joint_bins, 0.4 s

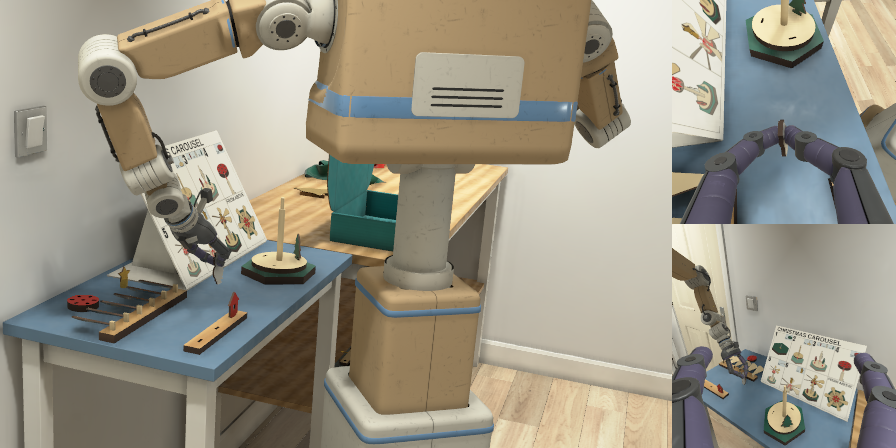R joints 31 38 -14 103 -65 26 139, 400 -111 1252, 12 99 -7, 99 -12 -2, 126, tips 0 -74 146, 0 74 147. L joints 25 72 -97 102 14 3 142, 271 321 891, 47 -52 -71, -69 -72 7, 0, tips 0 6 145, 0 -8 146. Torso joints 680. Base. Camera -1459 659 1467, 91 -31 -27, -30 -95 7

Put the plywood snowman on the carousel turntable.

128 128 128 129 128 128 128 255 128 128 128 128 128 128 173 94 140 97 68 135 149 0 128 128 128 128 128 128 128 128 128 128
